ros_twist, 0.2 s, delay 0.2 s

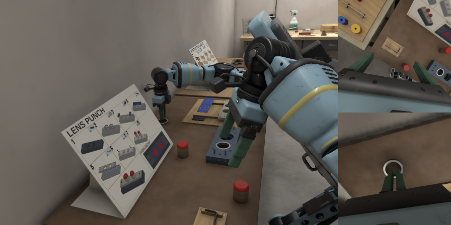R 643 -406 27, 0 -2 -100, -34 -94 2, 9. L 449 255 246, 34 -1 -94, -1 -100 1, 110. Base. Camera 554 758 556, 4 -92 -40, -100 -2 -7

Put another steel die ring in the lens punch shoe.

right_twist: {linear: {x: 0.012, y: 0.001, z: -0.018}, angular: {x: 0.00, y: 0.00, z: 0.00}}
right_gripper: {position: 0.009}
left_twist: {linear: {x: 0.000, y: 0.000, z: 0.000}, angular: {x: 0.00, y: 0.00, z: 0.00}}
left_gripper: {position: 0.110}
cmd_vel: {linear: {x: 0.000, y: 0.000}, angular: {z: 0.00}}
